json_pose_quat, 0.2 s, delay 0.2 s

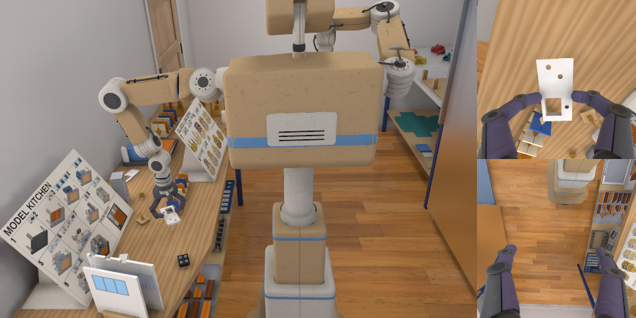R 392 -119 398, 0 0 -100, 0 100 0, 126, tips 0 -74 146, 0 74 147. L 44 483 75, 0 0 -100, -51 86 0, 42, tips 0 30 130, 0 -29 131. Base. Camera -1106 69 959, 87 10 -49, 8 -99 -7
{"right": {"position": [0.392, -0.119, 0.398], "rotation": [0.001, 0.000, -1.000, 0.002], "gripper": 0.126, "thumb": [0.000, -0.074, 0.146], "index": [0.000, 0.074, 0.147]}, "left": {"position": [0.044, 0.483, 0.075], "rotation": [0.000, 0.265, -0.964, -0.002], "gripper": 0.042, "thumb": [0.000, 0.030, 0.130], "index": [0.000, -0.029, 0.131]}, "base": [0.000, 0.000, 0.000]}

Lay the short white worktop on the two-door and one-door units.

{"left": {"position": [0.092, 0.559, 0.121], "rotation": [0.002, 0.514, -0.858, -0.002], "gripper": 0.028, "thumb": [0.000, 0.021, 0.126], "index": [0.000, -0.014, 0.125]}}
